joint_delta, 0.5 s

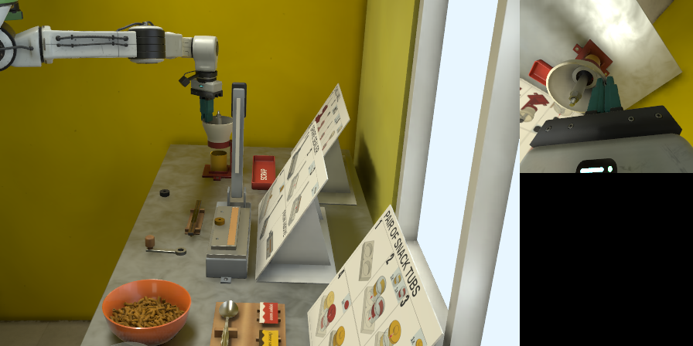R joints 21 89 -102 68 93 -78 32, 983 70 180, 0 -1 -100, -27 96 -1, 5. Torso joints 467. Base. Camera -92 -1597 790, 57 73 -38, 79 -61 2

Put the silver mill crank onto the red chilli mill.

R500500500499500500499527
